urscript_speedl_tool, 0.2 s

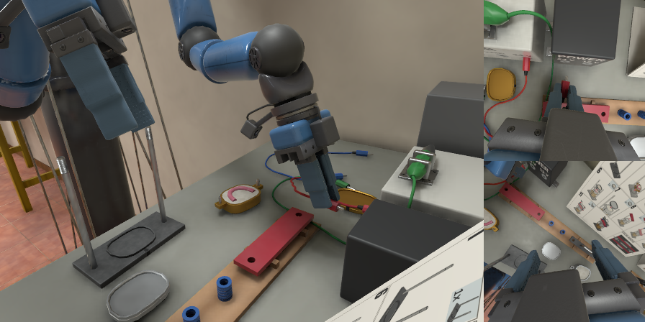R -119 95 312, 37 91 -21, 14 -27 -95, 94. L 114 257 411, 30 91 -28, -69 0 -73, 14. Base. Camera 354, -2 42 91, 100 4 0

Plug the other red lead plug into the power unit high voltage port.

speedl(in_tool([0.000, 0.000, 0.000, 0.00, 0.00, 0.00]), a=5) # right
rq_move(0) # right
speedl(in_tool([0.009, -0.002, 0.156, 0.15, -0.04, -0.31]), a=5) # left
rq_move(255) # left
set_base([0.000, 0.000, 0.00])
